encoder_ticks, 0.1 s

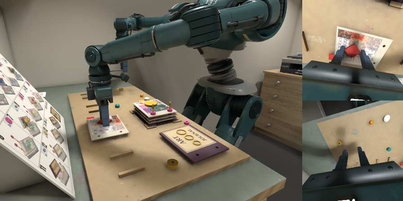R joints 96 65 -100 125 -91 85 -121, 367 -257 943, 1 0 -100, 0 100 0, 30. L joints 81 13 -99 63 -93 76 -133, 552 70 836, 0 0 -100, 5 100 0, 47. Torso joints 395. Base. Camera 664 649 1097, -42 -85 -32, -90 45 -1
3135,2793,908,3469,1008,3010,675,30,2966,2200,923,2762,988,2916,539,47,395,0,0,2048

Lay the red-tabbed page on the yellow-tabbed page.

3135,2793,908,3470,1007,3010,675,30,2983,2207,929,2778,996,2932,545,20,395,0,0,2048
